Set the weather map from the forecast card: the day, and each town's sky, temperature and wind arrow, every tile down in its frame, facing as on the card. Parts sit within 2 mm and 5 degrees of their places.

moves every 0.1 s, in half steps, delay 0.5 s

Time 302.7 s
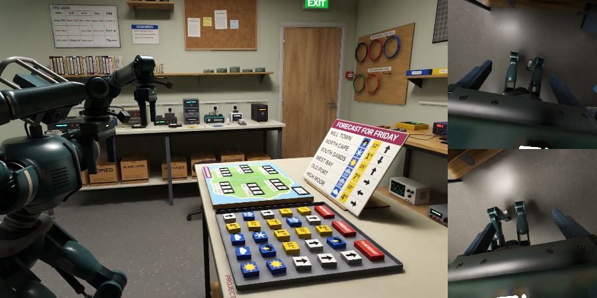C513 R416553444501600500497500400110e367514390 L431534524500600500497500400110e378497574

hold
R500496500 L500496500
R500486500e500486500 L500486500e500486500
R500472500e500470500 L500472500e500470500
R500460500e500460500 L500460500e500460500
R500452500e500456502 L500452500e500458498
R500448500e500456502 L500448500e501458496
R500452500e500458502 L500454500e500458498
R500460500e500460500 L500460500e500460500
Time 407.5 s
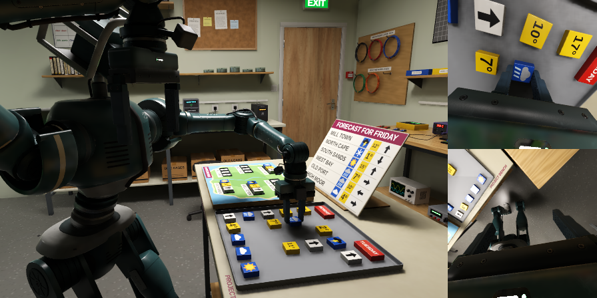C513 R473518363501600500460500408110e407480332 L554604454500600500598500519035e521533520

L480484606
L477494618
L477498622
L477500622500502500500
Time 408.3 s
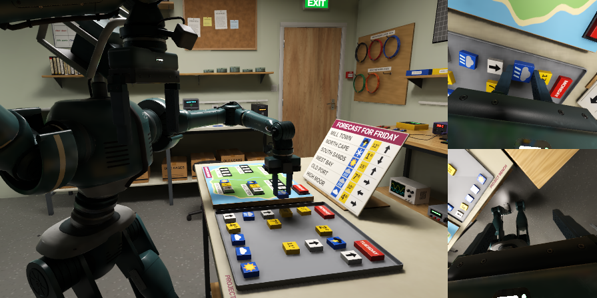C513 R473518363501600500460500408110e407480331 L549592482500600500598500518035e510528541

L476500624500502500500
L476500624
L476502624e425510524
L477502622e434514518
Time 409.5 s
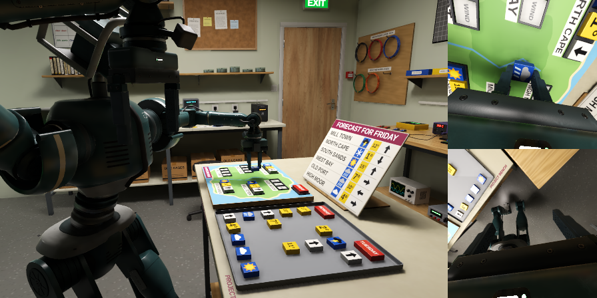C513 R473518363501600500460500408110e407480331 L534592561500600500599500516035e461533572

L486512579e516498500
L493516550e511502496
L499516524
L500514508
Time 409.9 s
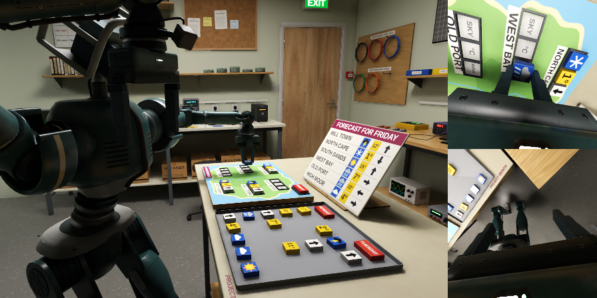C513 R473518363501600500460500408110e407480331 L529592588500600499599500515035e456533572

L500512502
hold
hold
hold
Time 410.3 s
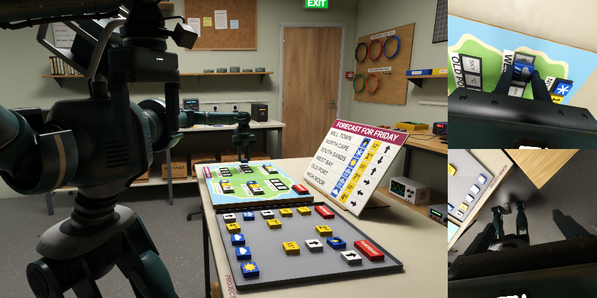C513 R473518363501600500460500408110e407480332 L527594603500600500599500515035e458534572

L500504498
L501510496
L500512498
L500514500
L500512500
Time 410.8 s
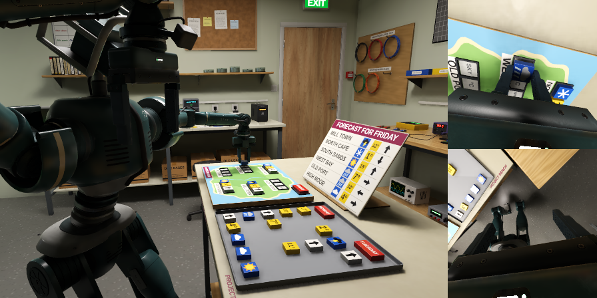C513 R473518363501600500460500408110e407479331 L527596603500600500599500515035e459534572

L500510500
L500506500
hold
hold
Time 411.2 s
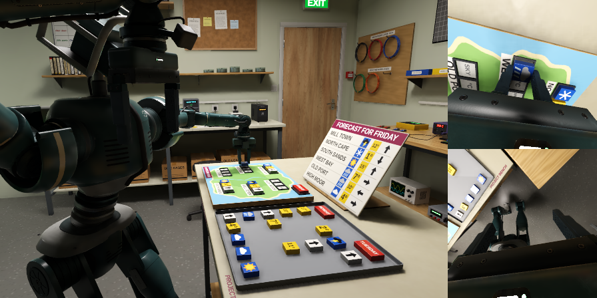C513 R473518363501600500460500408110e407479331 L527598603500600500599500515035e459534572

L500500500500500500510
L500500500500500500508
hold
hold
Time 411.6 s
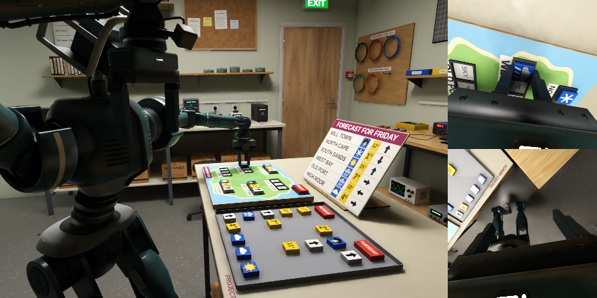C513 R473518363501600500460500408110e407479331 L527600603500600500599500515035e459534572

L500500500500500500507
L500494500
L500486500
L499476496
L501472488
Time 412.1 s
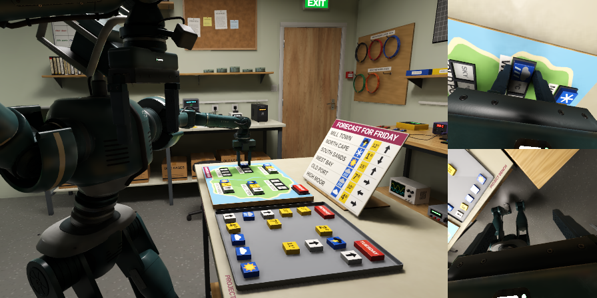C513 R473518363501600500460500408110e407479331 L527600603500600500599500515043e459534572

L502472464
L504474437
L508482410e481508502
L511492388500502500500
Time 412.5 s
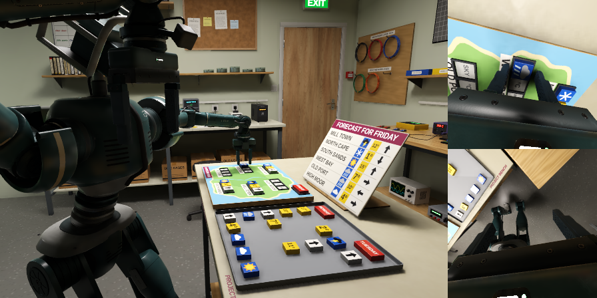C513 R473518363501600500460500408110e407479331 L527598603500600500599500515050e459534572

L511498377
L510500373
L511500371e519500498
L511502371e530504496
